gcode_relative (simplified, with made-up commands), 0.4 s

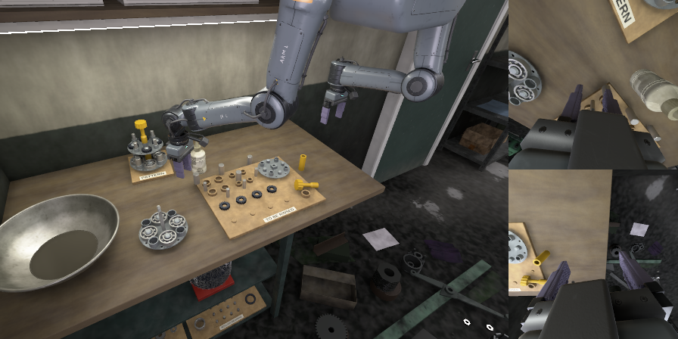R 274 -281 1001, 0 0 -100, 0 -100 0, 94. L 415 368 913, -2 -1 -100, 51 -86 0, 39. Base. Camera -345 695 1519, 60 -53 -60, -63 -77 4

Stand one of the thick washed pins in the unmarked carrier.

T2 G91 G1 X0.3 Y-38.2 Z-1.4 A0.3 B-0.4 C-0.3 S39.3
